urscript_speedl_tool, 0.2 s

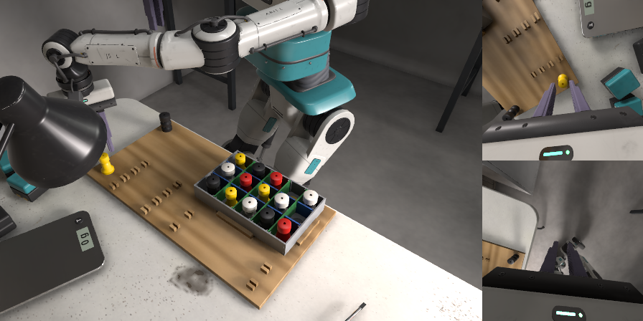R -265 459 1111, 0 100 0, 46 0 89, 24. L -347 584 669, 1 100 0, -88 0 -47, 35. Base. Camera 669, -1 68 73, 100 1 0

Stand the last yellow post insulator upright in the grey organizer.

speedl(in_tool([0.000, 0.000, 0.000, 0.00, 0.00, 0.00]), a=5) # right
rq_move(208) # right
speedl(in_tool([0.001, 0.001, 0.012, 0.00, 0.00, 0.00]), a=5) # left
rq_move(185) # left
set_base([0.000, 0.000, 0.00])
